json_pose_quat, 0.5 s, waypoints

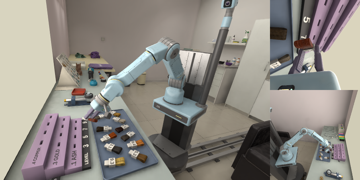R 764 -41 867, 62 -22 -75, 78 23 58, 28. Base. Camera 983 475 1215, -66 -66 -35, -73 68 9
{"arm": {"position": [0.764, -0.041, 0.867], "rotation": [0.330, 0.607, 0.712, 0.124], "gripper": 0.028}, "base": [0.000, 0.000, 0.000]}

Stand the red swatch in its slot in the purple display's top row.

{"arm": {"position": [0.842, -0.051, 0.888], "rotation": [0.258, 0.863, 0.291, 0.323], "gripper": 0.020}}
